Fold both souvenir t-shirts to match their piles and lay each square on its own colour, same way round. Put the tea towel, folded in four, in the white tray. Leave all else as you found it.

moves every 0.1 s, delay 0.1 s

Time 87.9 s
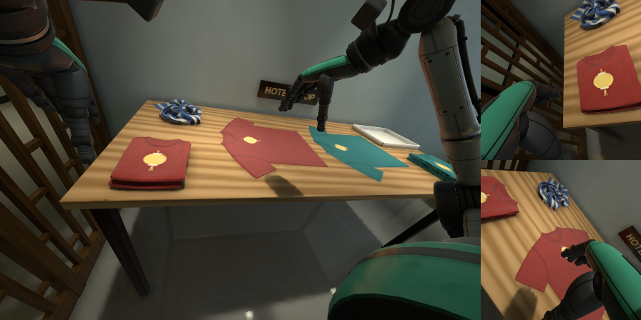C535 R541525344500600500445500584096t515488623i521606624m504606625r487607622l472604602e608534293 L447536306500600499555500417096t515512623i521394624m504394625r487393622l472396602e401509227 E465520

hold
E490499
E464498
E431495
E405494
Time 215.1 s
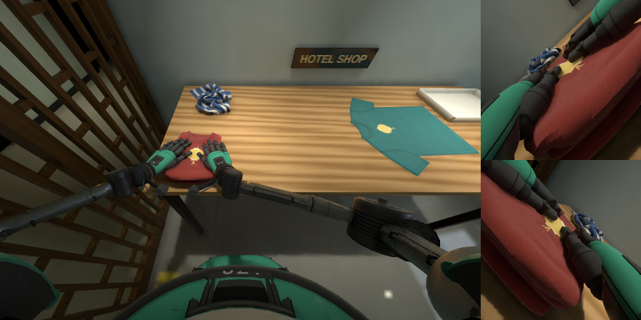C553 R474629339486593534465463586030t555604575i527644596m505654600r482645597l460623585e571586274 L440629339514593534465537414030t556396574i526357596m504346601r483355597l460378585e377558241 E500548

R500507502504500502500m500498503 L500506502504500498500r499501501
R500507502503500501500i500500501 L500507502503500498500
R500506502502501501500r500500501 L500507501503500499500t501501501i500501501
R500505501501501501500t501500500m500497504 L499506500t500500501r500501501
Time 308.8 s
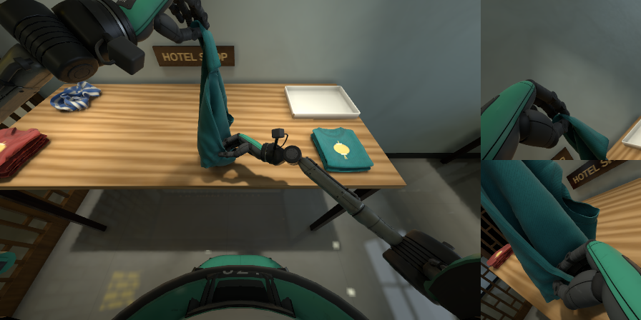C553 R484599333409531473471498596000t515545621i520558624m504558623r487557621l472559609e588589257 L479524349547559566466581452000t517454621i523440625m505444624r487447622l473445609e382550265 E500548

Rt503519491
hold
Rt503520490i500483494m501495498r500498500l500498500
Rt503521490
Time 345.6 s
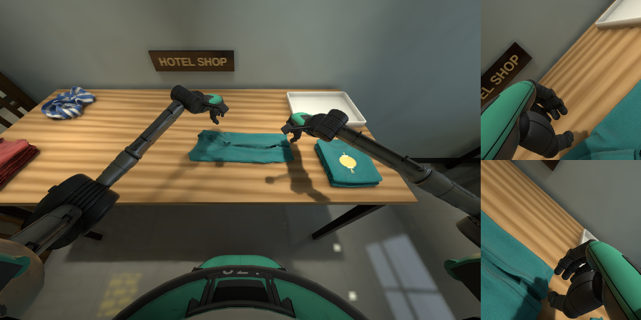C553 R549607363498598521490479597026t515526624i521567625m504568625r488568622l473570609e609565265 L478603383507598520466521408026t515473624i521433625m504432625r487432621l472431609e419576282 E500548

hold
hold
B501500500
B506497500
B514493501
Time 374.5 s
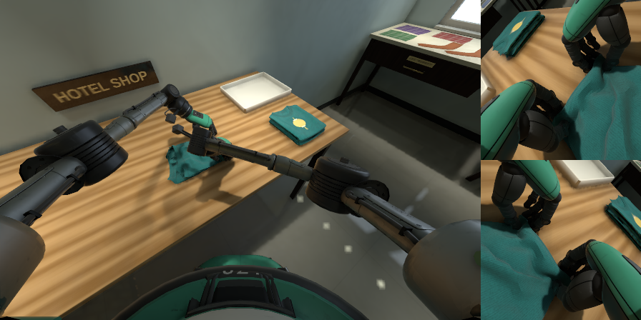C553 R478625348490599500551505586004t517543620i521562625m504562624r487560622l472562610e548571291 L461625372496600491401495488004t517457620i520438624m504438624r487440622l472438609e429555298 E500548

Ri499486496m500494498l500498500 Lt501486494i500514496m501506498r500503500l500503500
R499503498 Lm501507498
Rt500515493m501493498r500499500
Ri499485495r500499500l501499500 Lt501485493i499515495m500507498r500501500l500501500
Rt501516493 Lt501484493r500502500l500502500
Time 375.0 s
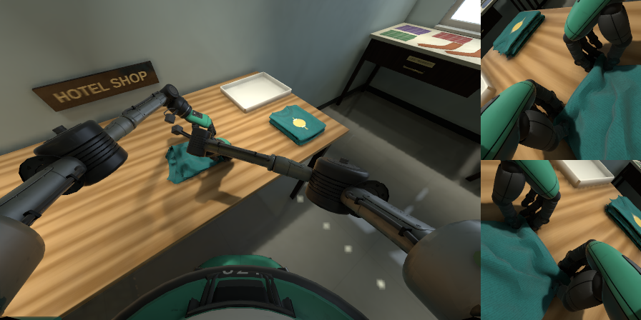C553 R478625348490599501551505586003t518543621i521562625m505561624r487557622l473559610e548572291 L461625372496600491401495488003t517457621i521439625m504440624r487443622l472441609e429555298 E500548

Rm500493498r500499500l500499500
Rr500499500 Lm500507498
Ri500484495l500499500 Li499515495
Rr500499500 Lt501483493
Rt501517493m500493497 Li499516495m501507497r500501500
Rl500499500 Lm501508497l500501500
Rm500492497r500499500 Lt501482492i500517494
Rt500518492i498483494 Lr500501500l500502500
Rr500498500l500499500
R499501499 L498501499
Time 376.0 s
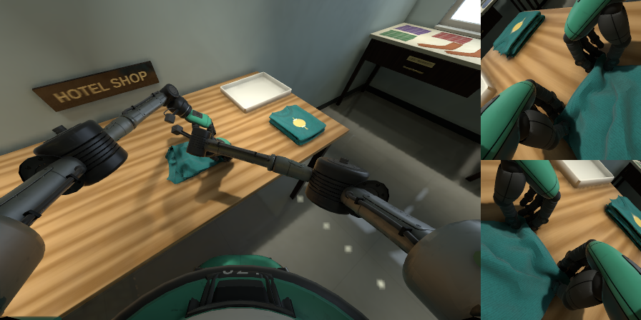C553 R478624348490599501551505586003t518543621i521563626m503560625r487556622l472557610e548572291 L461624372496600491401495488002t517457622i522439626m504440625r487446622l472444609e429555298 E500548

R498496498500500499500 L496496498500499499500i498517494m500509497
R496488496500500498500m501492497 L494488497501499499500t501481491
R493478495501500498500m501492497 L493477496502500498500r500501500
R492470494502500497500i500482494e494488507 L492470494502500497500i499518493l501501500
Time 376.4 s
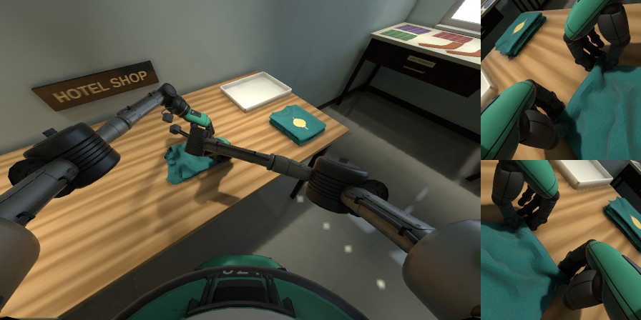C553 R477621347491600501551504586003t517543622i520562626m504560625r487555622l472557610e546570291 L459621371497600492401496488002t517457622i521439626m504442625r487446622l472445609e420556295 E500548

R493468494502500496500e494480511 L492467494502500496500t501480491
R494468494502499496500t501519491l500499500e496473514 L492467494502499496500r500501500
R494468495502498497500m501491497e497469515 L492466494502498496500m501509496
R494468495502497497500e498468514 L491467493502497497500
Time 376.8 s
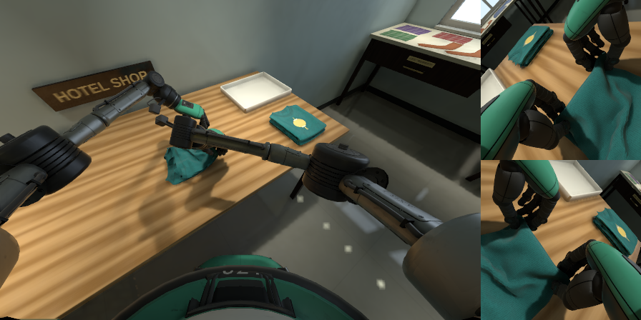C553 R474608345496600504550498586003t517543622i521562626m504560625r487555622l472556610e545560297 L456608369502600495401501487002t517457622i522439626m504441626r487447622l473445609e409553291 E500548

R496468495502495496500r500499499e500467513 L491467492503495496500
R497468495503493496500t501520491e502471510 L491466491503493496500
R500468496503491496500i499482493e505478507 L492466490503492496500
R502467497503490497500r500499500l500499500e509482506 L495466491503491496500
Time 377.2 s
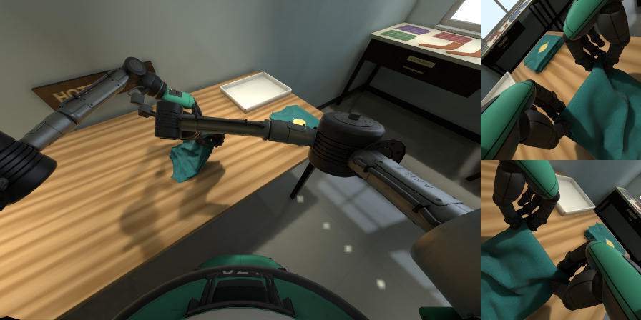C553 R472594343501600509543492590003t518543622i521562626m505559626r487554621l472556610e546548301 L453595366507600500402507479002t517457622i522439626m504441626r487448622l473446609e398551284 E500548

R507468500503489497500m500491496 L498467492503489496500
R512469503503489497500i499481493 L502468493503488497500
R516471506502488497500 L507470495503488497500
R518474507502487498500 L511473496502488497500
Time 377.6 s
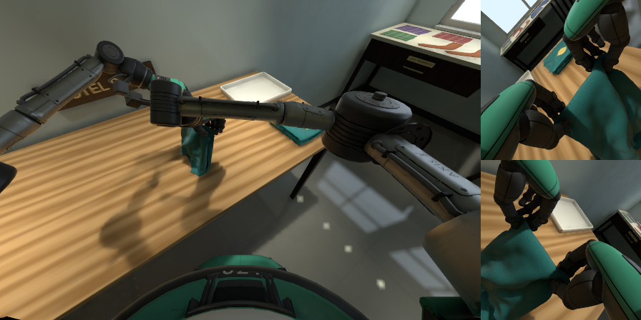C553 R476581344504599513527486595002t518543622i520562626m504559626r487553622l472555610e553541303 L453581363511599506408513464002t517457622i522439626m504441626r487448622l473446609e391548278 E500548

R520477508503487498500 L513475497502487497500
R522478509503487499500 L514478498503487498500e493490495
R522481509502488499500 L515481498503487498500
R522483510502488499500 L516483498502487498500
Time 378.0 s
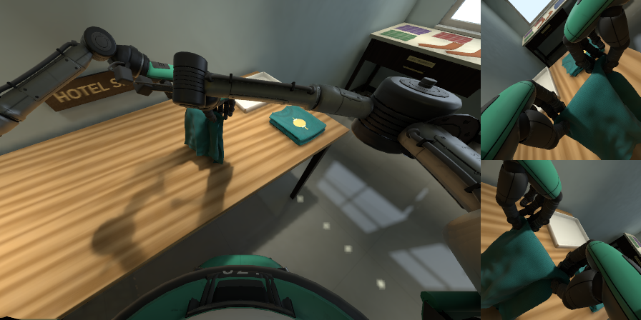C553 R484571347503598518508482598002t519543622i520562626m504559626r487553621l472555610e567537303 L458571362513598512416517448002t517457622i522439626m504441626r487448622l473446609e388544276 E500548

R523486511503487499500 L516485498502487499500
R524488512503487499500 L517487498503487499500
R524488512502487499500 L520489499503488499500
R525489513502487500500 L521490499502488499500
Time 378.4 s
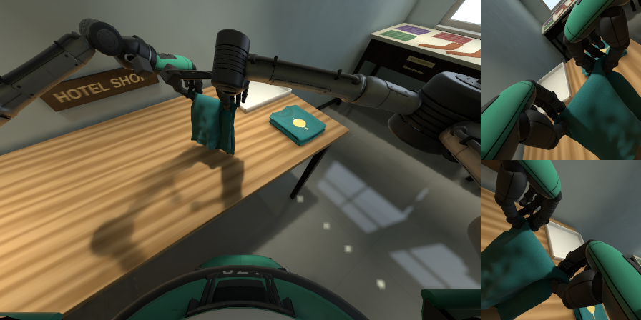C553 R494565352501598522489479597002t519544622i520563626m504559626r487553621l472555610e581536299 L466565362512598518428521434002t516457622i522439626m504441626r487448622l473446609e388543277 E500548

R526490514502487500500 L523490500502487500500
R527491514502487500500 L525491501502487500500
R528493515502487500500 L526493502502487500500
R527495515502488500500 L525494502502487499500
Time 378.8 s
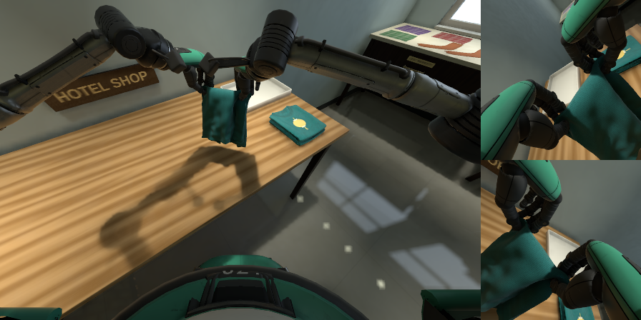C553 R505561358498597524470476592002t520544622i520563626m504558626r487553621l472555610e594535293 L475562362508597523442523422002t516457622i522440626m504441626r487448622l473446609e394542283 E500548

R523497513502490500500 L521496502501490500500
R516498510501493501500 L515498501501493500500e512497511
R508499505 L508499501501496500500
R502500501500499500500
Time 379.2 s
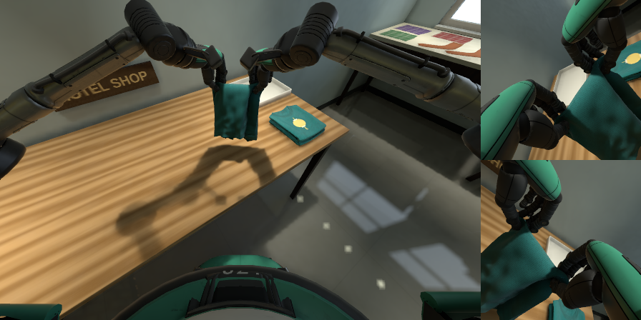C553 R513560363494596526459474587001t520544622i520563626m504558626r487553621l472555610e599536288 L483560363505596526453525415002t516457622i522440626m504441626r487448622l473446609e399542287 E500548

hold
hold
hold
hold
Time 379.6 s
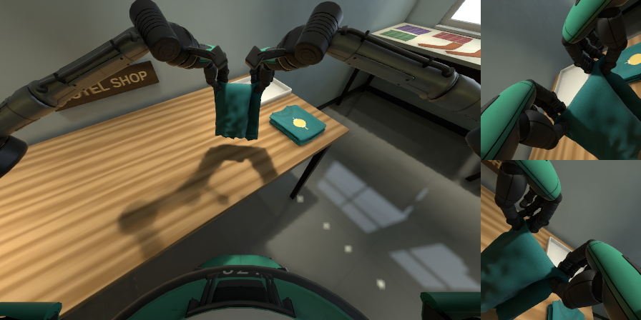C553 R513560363494596526458474587001t520544622i520563626m504558626r487553621l472555610e600536288 L484560363505596526453525415002t515457622i522440626m504441626r487448622l473446609e399542288 E500548

R500500499
hold
hold
hold
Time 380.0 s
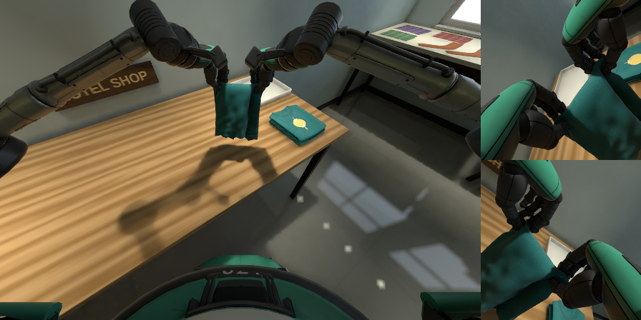C553 R513560363494596526458474587001t520544622i520563626m504558626r487553621l472555610e600536288 L484560363505596526453525415002t515457622i522440626m504441626r487448622l473446609e399542288 E500548

hold
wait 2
B500499501
B501495503
B504488507
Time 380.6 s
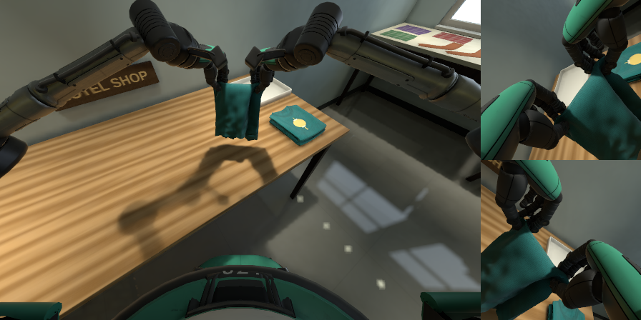C553 R513560363494596526458474587001t520544622i520563626m504558626r487553621l472555610e600536288 L484560363505596526453525415002t515457622i522440626m504441626r487448622l473446609e399542288 E500548

B506480511
B508473514
B509467518
B511461522
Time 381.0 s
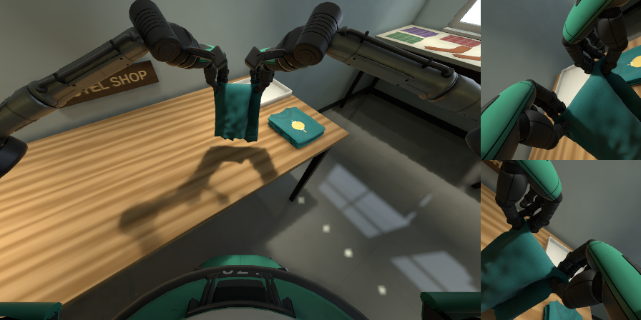C553 R513560363494596526458474587001t520544622i520563626m504558626r487553621l472555610e600536288 L484560363505596526453525415002t515457622i522440626m504441626r487448622l473446609e399542288 E500548

Rr500499500 B513456526
B515451528
Rt498519491 B517445531
B519441533
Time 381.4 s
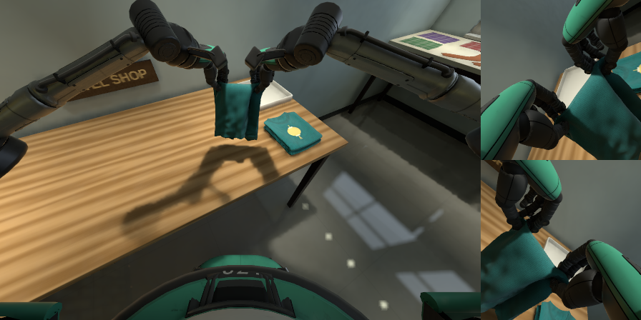C553 R513560363494596526458474587001t521544622i520563626m504558626r487552621l472555610e600536289 L484560363505596526453526415002t515457622i522440626m504441626r487448622l473446609e400542288 E500548

Lr500501500l500501500 B520437536
Li498517494 B520434537
R500500500 B521432539
Lt503479490 B522431539
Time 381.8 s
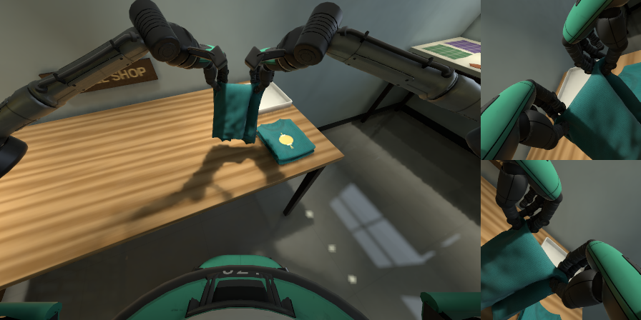C553 R513560363494596526458474587001t521544622i520563626m504557625r487552621l472555610e600536289 L484560363505596526453525415002t515457622i522441626m504441626r487448622l473446609e399542288 E500548

Li498517493 B522430540
Li498517493m500510495 B522429540
B522430540
Rt497519491 B521431539
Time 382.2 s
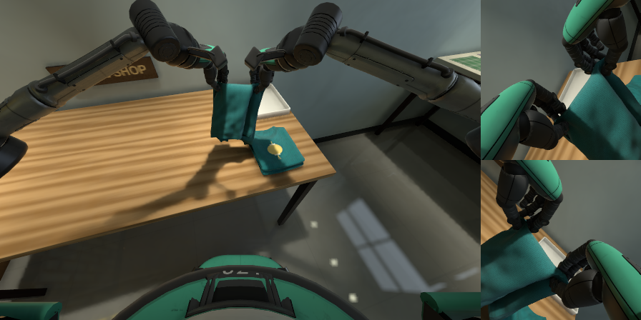C553 R513560363494596526458474587001t522544622i520562626m504557625r487552621l472555610e599536289 L484560363505596526453525415001t514457622i522441626m503441626r487448622l473446609e399542288 E500548

Lt504478490 B521433537
Lm501510496 B520436536
B519440534
B517443532
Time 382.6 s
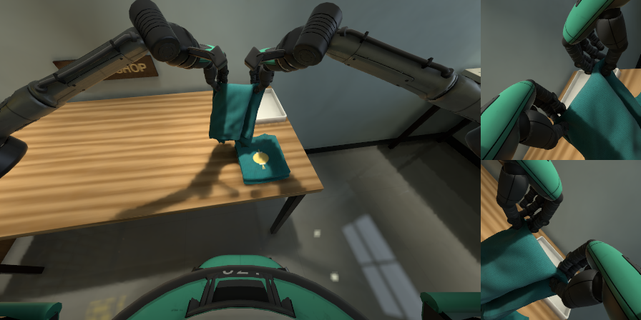C553 R513560363494596526458474587000t522544622i520563626m504557625r487552621l472555610e599536288 L483560363505596526453525415001t514457622i522441626m503441626r487448622l473446609e398542288 E500548

Li498517493m501511495 B516447530
Lr500501500l500501500 B514452527
B513458524
B511464520
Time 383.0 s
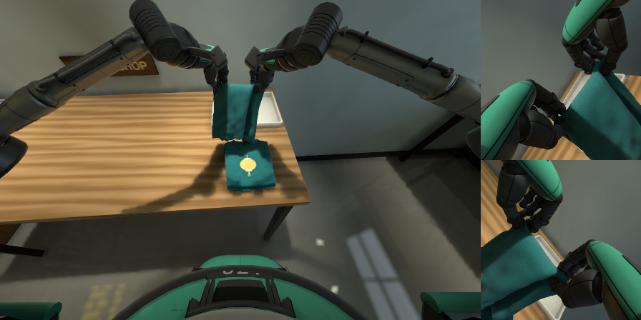C553 R513560363494596526458474587000t522544622i520563626m504557625r487552621l472555610e599536288 L483560363505596526453525415001t513457622i522441626m503441626r487449622l473447609e398542288 E500548

B509471517
B506478513
B504484509
Rm500493497 B502491505
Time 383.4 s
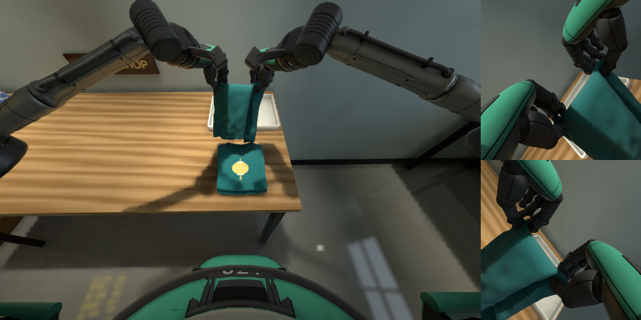C553 R513560363494596526458474587000t522544622i520563626m504557625r487552621l472555610e599536288 L484560363505596526453525415001t513457622i522441626m503441626r487449622l473447609e398542287 E500548

hold
Rl500499500
hold
hold
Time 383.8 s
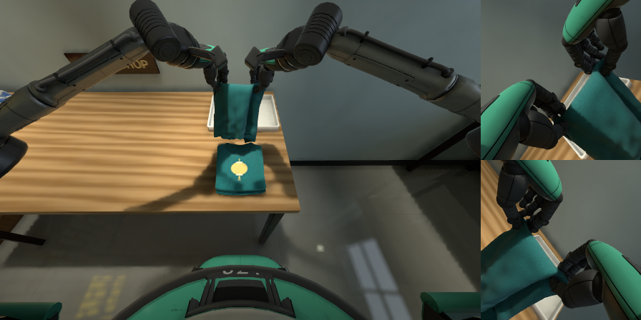C553 R513560363494596526458474587000t522544622i520563626m504556625r487552621l472554610e600536288 L484560363505596526453525415001t513457622i522441626m503441626r487449622l473447609e399542288 E500548

Ri500480493
Rt497519491
hold
Rt497520491i501480493
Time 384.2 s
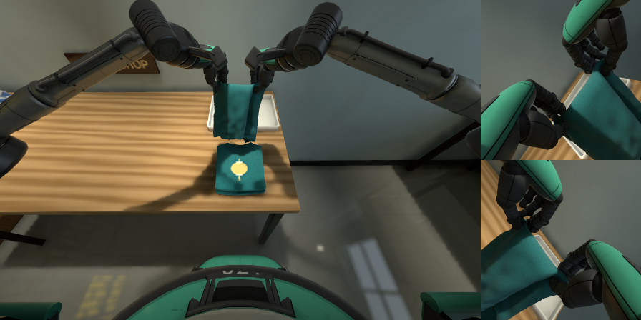C553 R513560363494596526458474587000t522544622i519562626m504556625r487552621l472554610e599536288 L484560363505596526453525415001t513457622i522441626m503441626r487449622l473447609e399542288 E500548

hold
Rr500499500
Ri500479492m501492496
Rt496520490l500499500
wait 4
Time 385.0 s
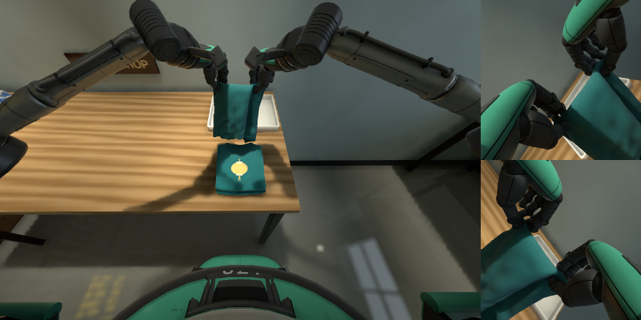C553 R513560363494596526458474587000t523544622i522563627m505556625r487551621l472553610e599536288 L484560363505596526453525415001t513457622i522441626m503441626r487449622l473447609e399542288 E500548

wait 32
R500500505501500500500 L500500505501500500500
R501500512502500500500 L501500512
R502502520502499500500 L501502519502499500500
R502505525503499500500 L501504524504499500500
R502508526504499500500 L502508525505499500500
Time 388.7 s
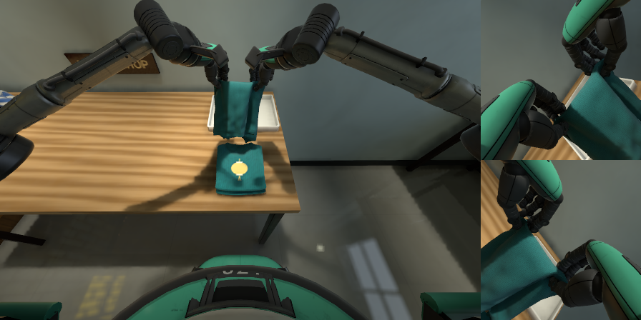C553 R514561369494596528458472586000t523544622i522563627m505556625r487551621l472553610e597537290 L484561369505596528454527416001t513457622i522441626m503441626r487449622l473447609e402542290 E500548

R502510524505500500500 L501511524505499500500
R502515519505500500500 L500515519505500500500
R502521513505500500500 L500520513505500500500
R502524506505500501500 L500525505505500500500
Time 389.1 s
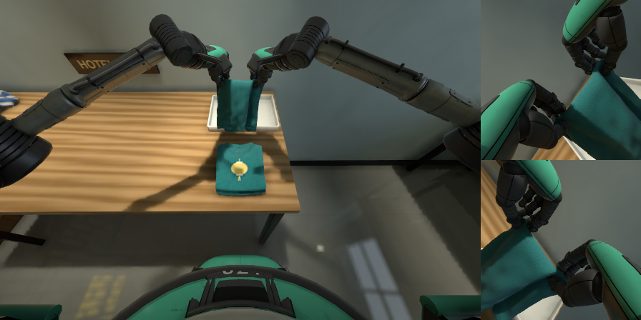C553 R514567379494594534457467584000t523544622i522563627m505556625r487551621l472553610e595541291 L484566379504594535454533417001t513457622i522441626m503441626r487449622l473447609e405546291 E500548

R502526499504500501500e505511494 L499527499
R501524492504500500500 L498525492503500500500
R501521486503500500500 L499521486504499500500
R501515479503500500500 L499515480e489508489
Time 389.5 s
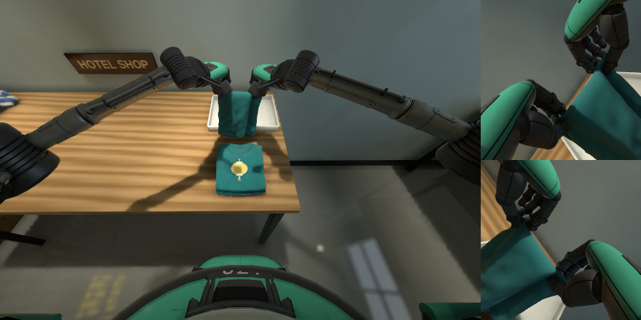C553 R515577378494592539457462582000t523545622i522563627m505556625r487551621l472553610e597546288 L484577378504592539454537419001t513457622i522441626m503441626r487449622l473447609e403552287 E500548

R501510475 L500510475502500500500e487505488
R501508473502500500500 L500508473502500500500e487505487
R501509473502500500500 L500509473502500500500
R501511474 L500511474
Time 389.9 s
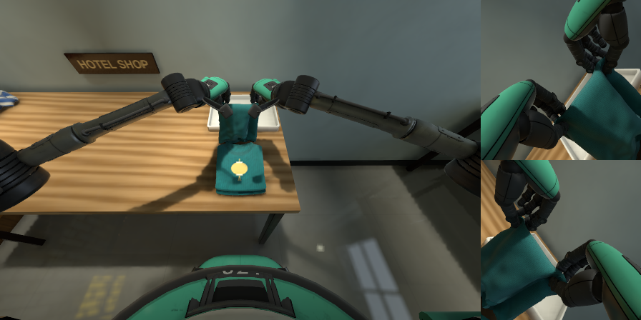C553 R515582368493590542457459581000t523545622i522563627m505556625r487551621l472553610e602549283 L484582368504590543454540420001t513457622i522441626m503441626r487449622l473447609e398554282 E500548

R501512475501500500500 L499513475501500500500
R500513475501500500500 L500513475501500500500
R500514476501500500500 L500514475501500500500
R500515476501500500500 L500514476501500500500
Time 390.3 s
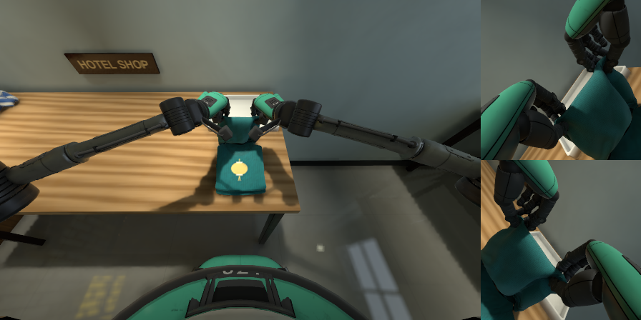C553 R515587357493590544457458580000t523545622i522563627m505556625r487551621l472553610e606553277 L484587357505589545454542421001t513457622i522441626m503441626r487449622l473447609e394558276 E500548

R501515476502500500500 L500515476501500500500
R501515476e506505490 L500515476501500500500
R501515476501500500500 L500516476501500501500
R500515477501500500500 L500516477502500501500e495505489
